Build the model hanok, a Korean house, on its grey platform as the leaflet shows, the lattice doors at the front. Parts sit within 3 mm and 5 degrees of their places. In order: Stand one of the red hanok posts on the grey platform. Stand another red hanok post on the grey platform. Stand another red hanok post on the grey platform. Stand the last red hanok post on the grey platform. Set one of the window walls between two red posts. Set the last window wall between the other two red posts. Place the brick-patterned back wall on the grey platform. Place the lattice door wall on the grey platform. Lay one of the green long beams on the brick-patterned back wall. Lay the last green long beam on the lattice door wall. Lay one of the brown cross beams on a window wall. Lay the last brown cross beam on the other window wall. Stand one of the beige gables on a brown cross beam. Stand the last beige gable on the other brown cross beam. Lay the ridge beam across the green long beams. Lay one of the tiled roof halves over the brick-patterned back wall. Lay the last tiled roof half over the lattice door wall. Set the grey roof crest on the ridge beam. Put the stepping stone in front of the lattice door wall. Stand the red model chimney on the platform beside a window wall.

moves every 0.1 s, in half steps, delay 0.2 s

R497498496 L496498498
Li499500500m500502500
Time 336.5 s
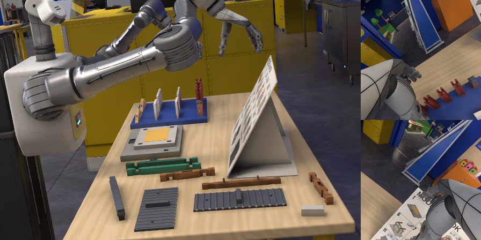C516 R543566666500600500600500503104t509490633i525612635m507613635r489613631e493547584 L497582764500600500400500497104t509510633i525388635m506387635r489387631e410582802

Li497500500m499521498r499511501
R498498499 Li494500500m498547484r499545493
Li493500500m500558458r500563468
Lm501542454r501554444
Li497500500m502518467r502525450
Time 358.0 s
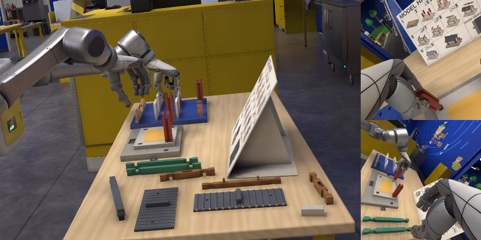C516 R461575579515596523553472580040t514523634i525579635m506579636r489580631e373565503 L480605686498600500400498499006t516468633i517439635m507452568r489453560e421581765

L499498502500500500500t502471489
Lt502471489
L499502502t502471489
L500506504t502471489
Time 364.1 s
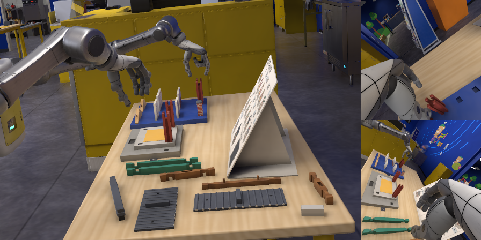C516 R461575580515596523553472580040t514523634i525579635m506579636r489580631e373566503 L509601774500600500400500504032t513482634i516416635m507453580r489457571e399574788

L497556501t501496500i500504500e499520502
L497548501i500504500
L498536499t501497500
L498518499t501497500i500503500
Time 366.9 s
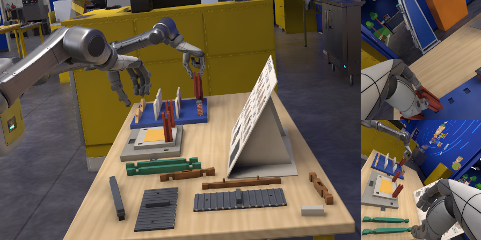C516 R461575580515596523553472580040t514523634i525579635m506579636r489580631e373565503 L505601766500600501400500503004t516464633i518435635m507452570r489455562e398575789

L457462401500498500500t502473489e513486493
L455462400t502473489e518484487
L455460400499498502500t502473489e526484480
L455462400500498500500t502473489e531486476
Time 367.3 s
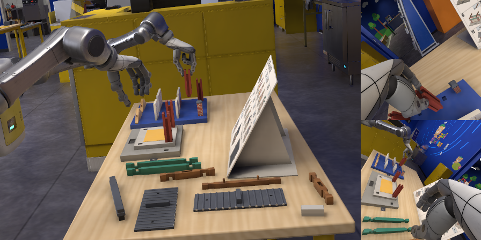C516 R461575580515596523553472580040t514523634i525579635m506579636r489580631e373565503 L497594745501600501400501501004t516464633i518435635m507452568r489453560e398573789

L455466400500498500500t502473489e536488469
L455468400t502473489e542488463
L456470398499498502500t502473489e544482460
L455468397t502473489
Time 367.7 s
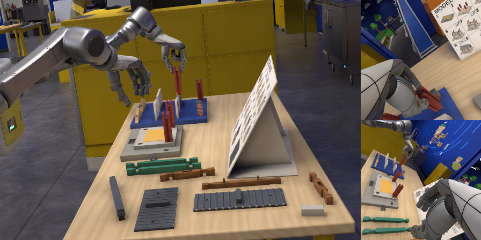C516 R461575580515596523553472580040t514523634i525579635m506579636r489580631e373565503 L487586724502600502400502499004t516464633i518435635m507452568r489453560e403569785

L454470399500498500500t502473489
L454470399500498500500t502473489
L454482399502498501500t501473489e545464440
L455494397502498501500t501473489e536444444
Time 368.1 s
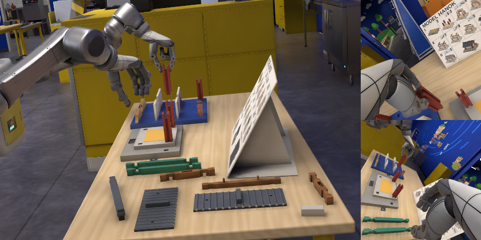C516 R461575580515596523553472580040t514523634i525579635m506579636r489580631e373565503 L478580702503600502400503498004t516464633i518435635m507452568r489453560e412565776

L456516403500498500500t501473489e531452446
L456536407t501473489e533480445
L459550411500498500500t501473489e534484439
L459552411t501473489e534484430
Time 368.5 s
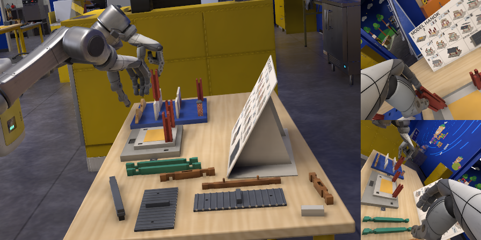C516 R461575579515596523553472580040t514523634i525579635m506579636r489580631e373565503 L468581680503600503400503496004t516464633i518435635m507452568r489453560e420556764

L457550410498498499500t501473489e532482426
L459550411498498499500t501473489e532490422
L462552417t501473489e528490420
L466556428500498500500t501473489e523492422
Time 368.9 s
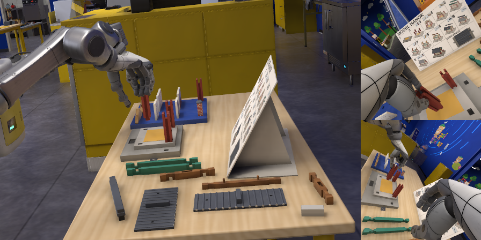C516 R461575579515596523553472580040t514523634i525579635m506579636r489580631e373565503 L460593661503600503400504494004t516464633i518435635m507452568r489453560e428552749

L477548454t501473489e515502449
L490538481t500473489
L496522498t500473489
L496506503t500473489
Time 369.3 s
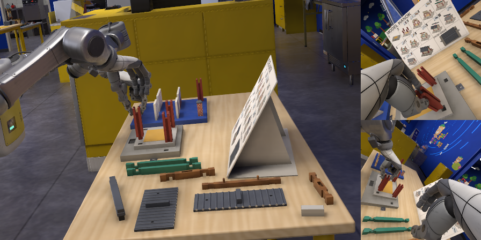C516 R461575579515596523553472580040t514523634i525579635m506579636r489580631e373565503 L454604647504600504400504493004t516464633i518435635m507452568r489453560e432550734

Lt500473489
Lt500473489
Lt500473489
L499498502498502499500t500473489
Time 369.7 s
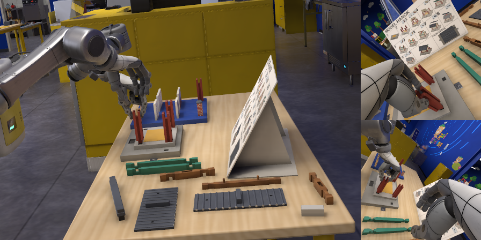C516 R461575580515596523553472580040t514523634i525579635m506579636r489580631e373565503 L454606647503600504400504493004t516464633i518435635m507452568r489453560e433552733

L499498502498504499500t500473489
L496500503497506501500t500473489
L496500503497506501500t500473489
L496500503500506500500t500473489
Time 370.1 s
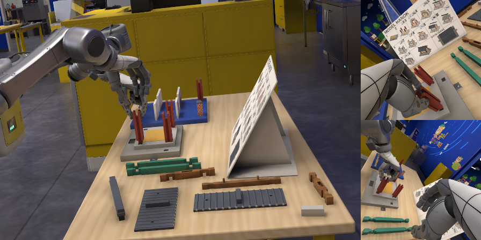C516 R461575580515596523553472580040t514523634i525579635m506579636r489580631e373565503 L454606647504600503400504495004t516464633i518435635m507452568r489453560e433553734

L497502501500504500500t500473489
L497508501t499473489
L497514501t499473489
L498516504t499473489
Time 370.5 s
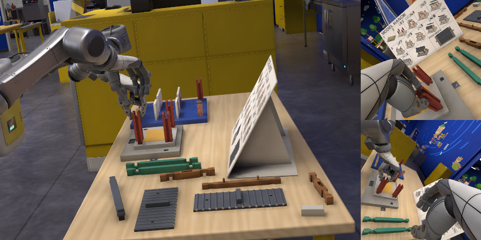C516 R461575580515596523553472580040t514523634i525579635m506579636r489580631e373565503 L454607647503600502400503499004t516464633i518435635m507452568r489453560e433553735

L498512504t499473489
L497506501t499473489
L497502501t499473489
Lt499473489
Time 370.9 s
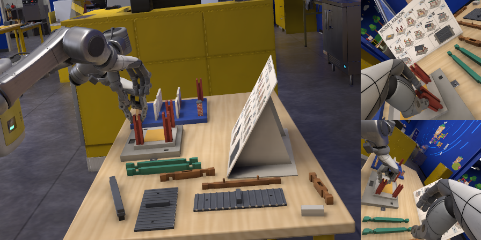C516 R461575580515596523553472580040t514523634i525579635m506579636r489580631e373565503 L454610647503600502400503498004t516464633i518435635m507452568r489453560e433556735

Lt499473489
Lt499479492i503521492
Lt499493498i501507498
L497504501t500501500i500499500
hold
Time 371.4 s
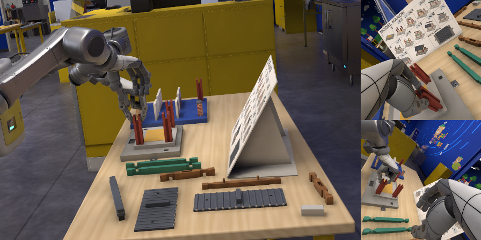C516 R461575580515596523553472580040t514523634i525579635m506579636r489580631e373565503 L454610647503600502400503498005t516464633i517435635m507452568r489453560e433556735

L498502504
L498500504t500500499i500500499
L497498501t500502500i501498500
L497496501t499508500i500493500m500501503r500501503
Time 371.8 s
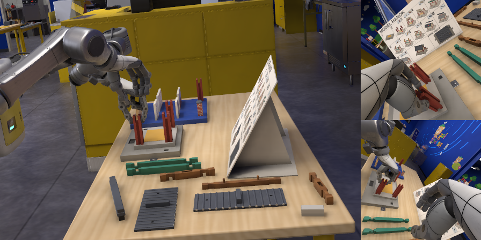C516 R461575579515596523553472580040t514523634i525579635m506579636r489580631e373565503 L454610647503600502400503498008t516466634i517432635m507452568r489453560e433556735

Lt498513500i499488500m500501506r500503506
L499494502t498513500i499486500m500500506r500503507
L499490502m500500507r500502507
L499474502t499504501i499496501m500500506
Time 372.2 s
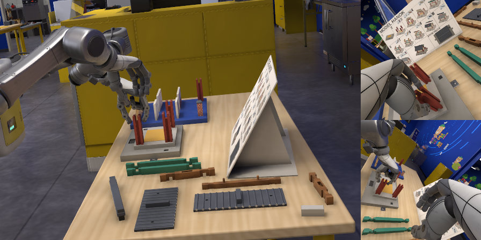C516 R461575580515596523553472580040t514523634i525579635m506579636r489580631e373565503 L454610647503600502400503498022t514476633i517423635m507453572r489455565e433556735

L499456506m500501505r500500503
L506444523m500500503
L514442546500502500500
L526462575e469480576
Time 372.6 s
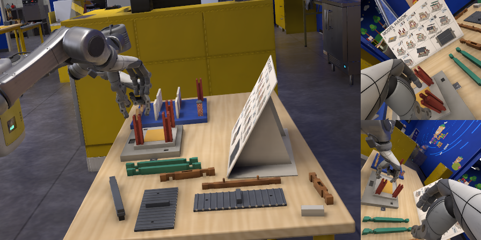C516 R461575579515596523553472580040t514523634i525579635m506579636r489580631e373565503 L454603648503600502400503498032t513482634i516416636m507453579r489457571e432553736

L535484597
L538498608499500502500
L538498608499502502500
L539498606
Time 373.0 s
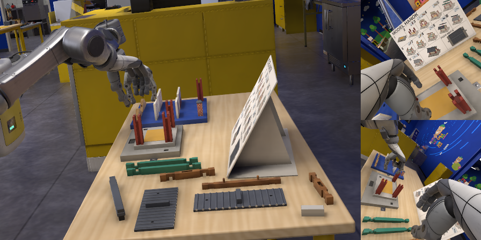C516 R461575580515596523553472580040t514523634i525579635m506579636r489580631e373565503 L461597664503600502400503499032t513482634i516416636m507453580r489456571e426549751

L539498606
L539498606e443508574
L539498606500500500500e443504565
L538498608500502500500e443502558
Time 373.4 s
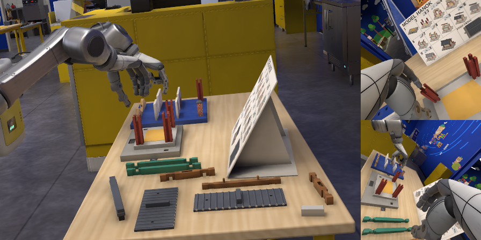C516 R461575580515596523553472580040t514523634i525579635m506579636r489580631e373565503 L469597687502600501400502500032t513482634i516416636m507453580r489456571e415552770

L539496606
L539496606
L539496606498500499500
L539498606
